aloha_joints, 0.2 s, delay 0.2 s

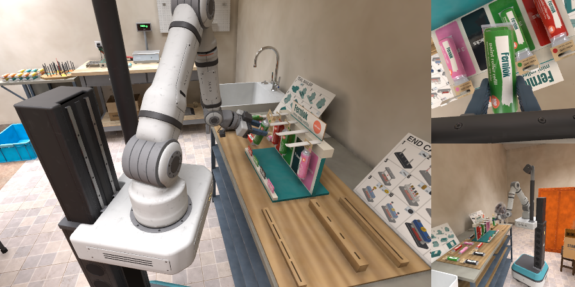R joints -79 34 133 63 -61 5, 327 447 1053, 86 34 -38, -24 93 29, 36. Torso joints 606. Base. Camera 289 -429 1491, -15 85 -51, 98 18 -1
[-1.372, 0.588, 2.313, 1.096, -1.060, 0.085, 0.33, 0.606, 0.000, 0.000, 0.000]

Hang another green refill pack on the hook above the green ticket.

[-1.448, 0.874, 2.148, 1.112, -1.290, -0.051, 0.29, 0.606, 0.000, 0.000, 0.000]
